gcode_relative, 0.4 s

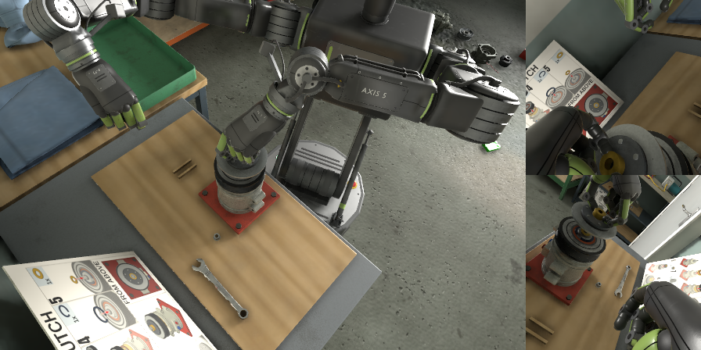R 478 -399 230, -1 2 -100, 38 93 1, 14, tips 17 27 106, 17 67 107, 6 43 74, -10 40 66, -22 39 60. L 453 -155 224, 0 0 -100, -76 64 -1, 9, tips 18 -31 107, 17 -67 108, 6 -45 63, -10 -42 56, -22 -42 51. Camera 811 -13 799, -49 -13 -86, -37 93 7

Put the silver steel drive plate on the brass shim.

T1 G91 G1 X0.2 Y0.4 Z0.0
T2 G91 G1 X-3.9 Y-5.4 Z-0.5 A0.0 B0.0 C0.0 S0.0
